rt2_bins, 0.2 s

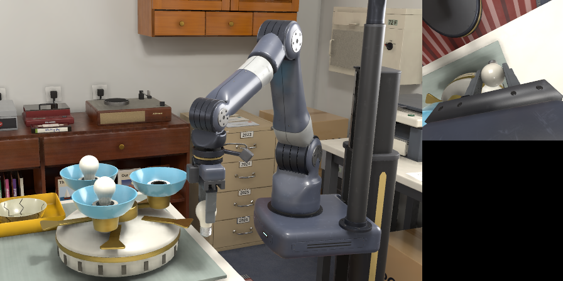R 392 324 149, 0 0 -100, -9 100 0, 45. Base. Camera 609 1423 606, -19 -95 -25, -98 19 2

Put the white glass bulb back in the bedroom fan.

0 132 123 150 127 128 204 164 128 128 128
